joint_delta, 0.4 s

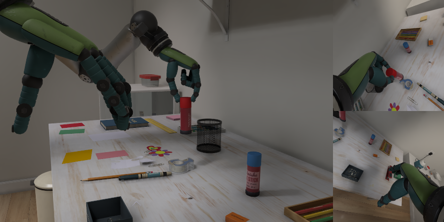R joints 27 39 -14 113 48 -86 4, 533 -254 229, 1 1 -100, 91 42 1, 96, tips 15 -12 123, 21 106 124, 4 106 125, -13 107 122, -28 104 102. L joints 39 32 -35 102 27 -81 37, 613 191 202, 6 -4 -100, -100 1 -6, 12, tips 14 -28 124, 15 -67 125, 7 -45 63, -10 -43 56, -22 -41 51. Camera 716 -584 306, -19 97 -18, 98 19 0

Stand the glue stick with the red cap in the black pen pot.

L508567560444554533478488t501481494i503520493m500500500r500501500l500500500
